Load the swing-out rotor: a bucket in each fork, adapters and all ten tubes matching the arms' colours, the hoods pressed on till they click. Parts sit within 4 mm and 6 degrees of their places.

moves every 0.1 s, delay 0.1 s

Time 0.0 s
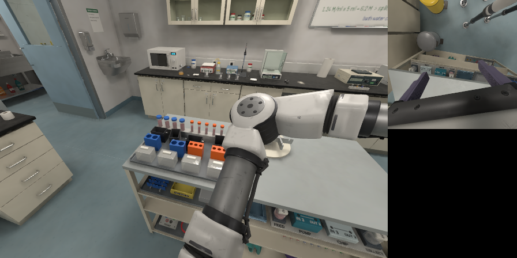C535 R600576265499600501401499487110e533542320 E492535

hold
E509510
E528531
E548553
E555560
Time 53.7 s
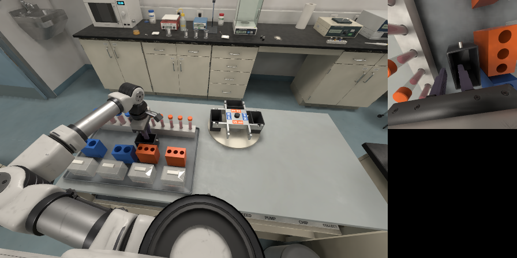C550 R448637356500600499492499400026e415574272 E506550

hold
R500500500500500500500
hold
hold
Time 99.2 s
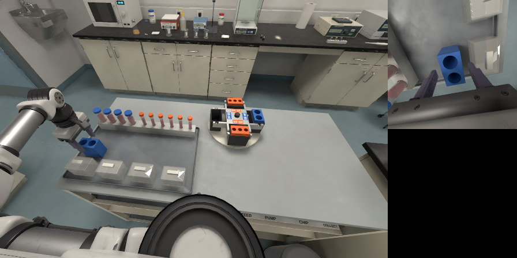C550 R389632341500600499489499401068e412568254 E506550

R500501500
R500500500500500500460
R500500500500500500460
R500500500500500500460
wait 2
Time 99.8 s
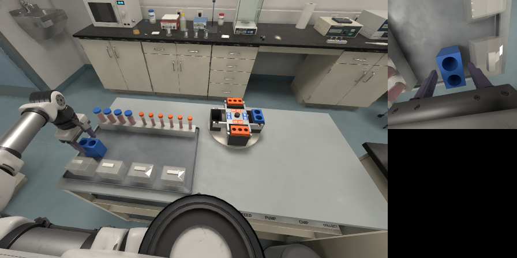C550 R388634341500600499489499401068e412569254 E506550

R500500500500500500460
R500500500500500500490
R500500500500500500490
R500500500500500500490
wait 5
R500487500
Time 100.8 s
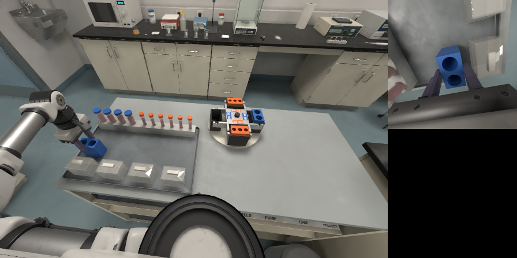C550 R388634341500600499489499401046e412569254 E506550

R500473500
R501465500
R502464501
R503464502
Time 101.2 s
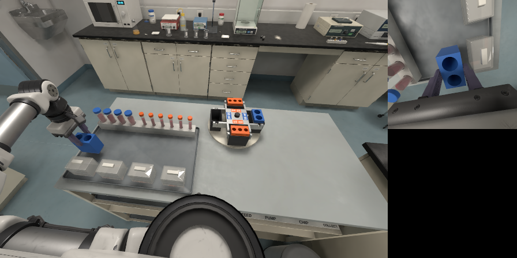C550 R389623341499600499489499401046e413565254 E506550

R507465503
R515469505500496500500
R524473507500492500500
R535480511500488500500
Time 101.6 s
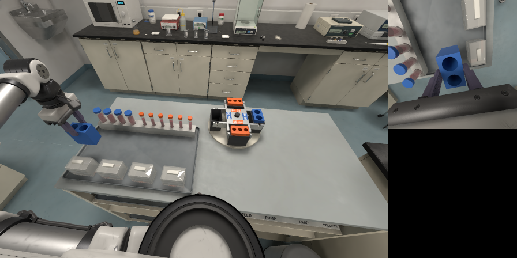C550 R393609343499600499493499400046e414557255 E506550

R544487514500484500500
R550492515500483500500
R551494515500483499500
R552495516501483499500
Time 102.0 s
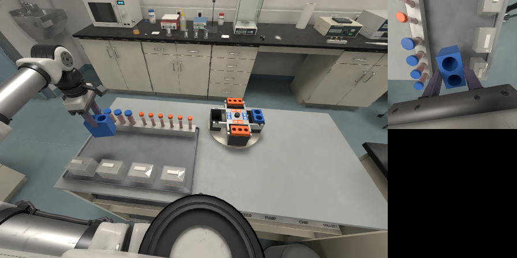C550 R412604348499600499516499401046e416552258 E506550

R552496516501483500500
R552495516500483500500
R552495515500483499500
R552495515500483499500
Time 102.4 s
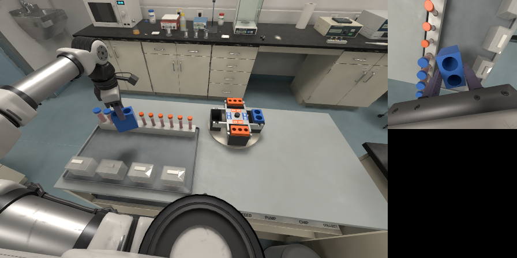C550 R434602355499600499540499408046e418547265 E506550

R551495515500483500500e508498527
R551495516500482500500e507506530
R552496516501482499500
R552495515501483499500
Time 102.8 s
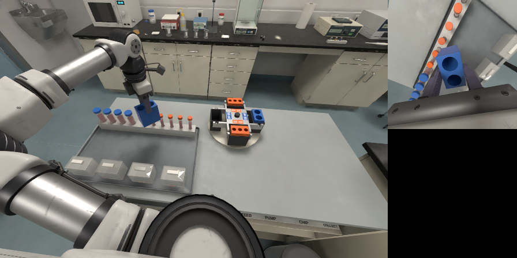C550 R456600361499600499563500422046e422546277 E506550

R552494515500483500500e514502533
R552495515500483500500e516505536
R552496516500483500500
R551495516500483500500
